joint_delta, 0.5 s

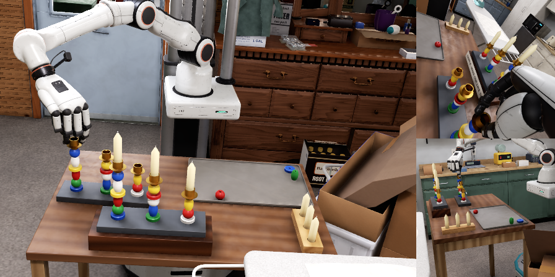R joints 48 54 49 8 101 -129, 625 -408 200, 0 6 -100, 71 70 4, 0, tips 4 51 176, 35 80 178, 9 64 99, -14 59 88, -31 58 80. Torso joints 536. Camera 1935 -219 874, -88 14 -45, 12 99 8

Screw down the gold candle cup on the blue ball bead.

R500500501500500500500t518506497i489497497m500500499r500500500l500500500
